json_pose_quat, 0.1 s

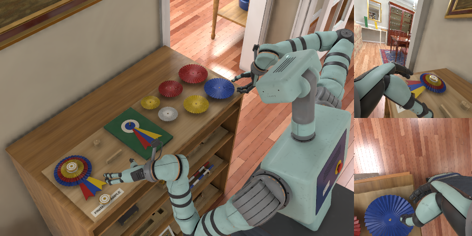R 455 -285 56, 74 41 -53, -46 -26 -85, 38, tips 13 14 104, 18 65 106, 4 64 105. L 521 347 110, 83 -18 -53, -21 -98 0, 81, tips 13 9 104, 18 -88 104, 4 -88 105. Base. Camera -32 780 1073, 41 -55 -73, -80 -60 1
{"right": {"position": [0.455, -0.285, 0.056], "rotation": [0.416, -0.755, 0.442, -0.246], "gripper": 0.038, "thumb": [0.013, 0.014, 0.104], "index": [0.018, 0.065, 0.106], "middle": [0.004, 0.064, 0.105]}, "left": {"position": [0.521, 0.347, 0.110], "rotation": [0.050, 0.871, -0.093, 0.480], "gripper": 0.081, "thumb": [0.013, 0.009, 0.104], "index": [0.018, -0.088, 0.104], "middle": [0.004, -0.088, 0.105]}, "base": [0.000, 0.000, 0.000]}

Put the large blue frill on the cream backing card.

{"right": {"position": [0.462, -0.281, 0.047], "rotation": [0.416, -0.755, 0.443, -0.247], "gripper": 0.037, "index": [0.018, 0.064, 0.106]}, "left": {"position": [0.521, 0.348, 0.110], "middle": [0.004, -0.088, 0.106]}}
